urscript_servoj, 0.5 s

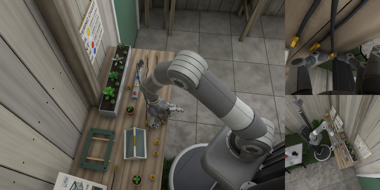R joints -20 46 -15 114 6 54 75, 432 63 6, -38 1 -92, -15 -99 5, 24, tips 0 -25 157, 30 122 159, 0 22 160, -30 124 157. Torso joints 796. Base. Camera 164 471 1150, 36 -35 -87, -73 -68 -3
servoj([-0.3555, 0.7943, -0.2703, 1.9877, 0.1052, 0.9430, 1.3040])
rq_move(215)
set_thumb([0.000, -0.025, 0.157])
set_index([0.030, 0.122, 0.159])
set_middle([0.000, 0.022, 0.160])
set_ring([-0.030, 0.124, 0.157])
set_torso([0.796])
set_base([0.000, 0.000, 0.0000])

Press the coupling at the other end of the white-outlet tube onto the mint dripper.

servoj([-0.3565, 0.7968, -0.2706, 1.9866, 0.1058, 0.9419, 1.3063])
rq_move(237)
set_thumb([0.000, -0.019, 0.157])
set_index([0.030, 0.125, 0.157])
set_middle([0.000, 0.014, 0.160])
set_base([0.000, 0.000, 0.0003])
